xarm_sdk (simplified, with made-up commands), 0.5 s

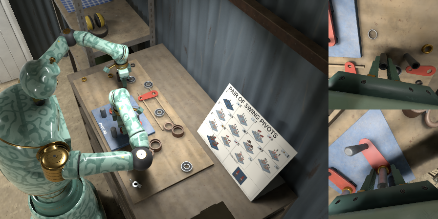R 422 -57 62, 0 0 -100, -30 -95 0, 42. L 529 229 65, -1 0 -100, 13 99 0, 20. Base. Camera 207 -960 1233, 28 59 -75, 90 -44 -1
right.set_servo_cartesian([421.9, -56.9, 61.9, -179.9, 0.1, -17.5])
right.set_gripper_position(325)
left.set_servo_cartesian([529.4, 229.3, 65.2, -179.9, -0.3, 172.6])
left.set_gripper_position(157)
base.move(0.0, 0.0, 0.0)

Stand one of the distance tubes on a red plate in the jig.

right.set_servo_cartesian([421.1, -56.6, 103.1, -179.9, -0.1, -17.5])
left.set_servo_cartesian([526.4, 207.4, 135.4, -179.9, -0.4, 172.6])
left.set_gripper_position(0)
base.move(-0.1, 0.0, 0.0)
